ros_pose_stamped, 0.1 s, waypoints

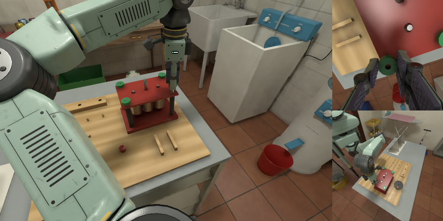R 668 -110 191, 0 0 -100, 99 -15 0, 27. Base. Head -10 45. Camera 236 -14 492, 70 -12 -70, -17 -99 0
pose: {position: {x: 0.6681, y: -0.1097, z: 0.1914}, orientation: {x: 0.759, y: 0.652, z: 0.002, w: 0.001}}
gripper: {position: 0.0272}
base: {forward: 0.0000, left: 0.0000, turn_left: 0.000}
head: {pan: -0.168, tilt: 0.781}

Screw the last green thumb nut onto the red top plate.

pose: {position: {x: 0.6692, y: -0.1091, z: 0.1824}, orientation: {x: 0.759, y: 0.651, z: 0.002, w: 0.001}}
gripper: {position: 0.0181}
base: {forward: 0.0001, left: 0.0001, turn_left: 0.000}
head: {pan: -0.165, tilt: 0.779}
